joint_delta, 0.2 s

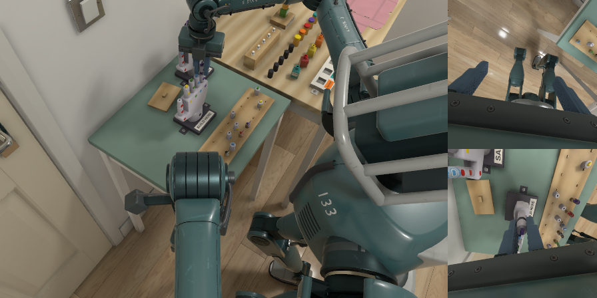R joints 124 60 -118 99 -75 89 120, 456 -340 186, 0 -1 -100, -100 -7 0, 15. L joints 135 45 -98 118 -51 97 -107, 316 156 311, 0 0 -100, 0 -100 0, 110. Torso joints 313. Base. Camera 259 336 877, 9 -53 -84, -97 -25 5

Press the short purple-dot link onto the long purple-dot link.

R494502498503495492502485 B500500500
